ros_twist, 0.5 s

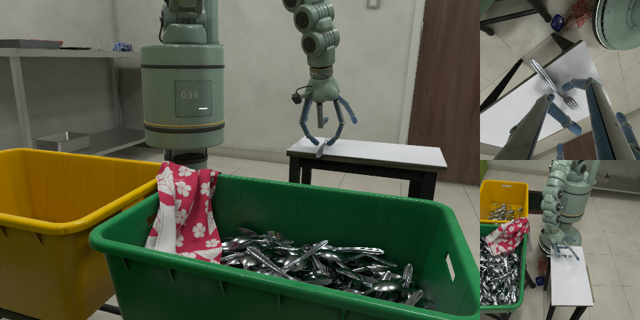R 447 300 625, -20 24 -95, -69 66 31, 182, tips 0 50 141, 17 -5 192, 76 104 177, -76 104 177, -17 -6 192. Camera 1333 -320 853, -89 36 -26, 37 93 1

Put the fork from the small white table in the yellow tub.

twist: {linear: {x: 0.000, y: 0.000, z: -0.010}, angular: {x: 0.00, y: 0.00, z: 0.00}}
gripper: {position: 0.182}
thumb: {thumb_x: 0.000, thumb_y: 0.000, thumb_z: 0.000}
index: {index_x: -0.004, index_y: 0.001, index_z: 0.001}
middle: {middle_x: 0.000, middle_y: 0.000, middle_z: 0.000}
ring: {ring_x: 0.000, ring_y: 0.000, ring_z: 0.000}
little: {little_x: 0.003, little_y: 0.001, little_z: 0.001}
